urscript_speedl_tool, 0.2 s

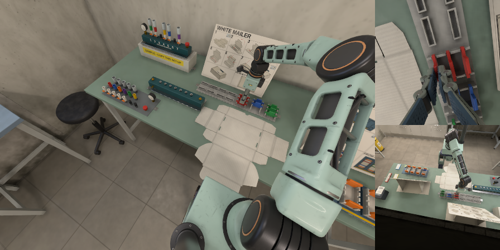R 319 648 555, 0 100 -1, 49 1 87, 5. Base. Camera 702, 0 86 51, 100 0 0

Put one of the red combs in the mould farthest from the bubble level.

speedl(in_tool([-0.002, -0.001, -0.077, 0.00, 0.00, 0.00]), a=5)
rq_move(255)
set_base([0.000, 0.000, 0.00])
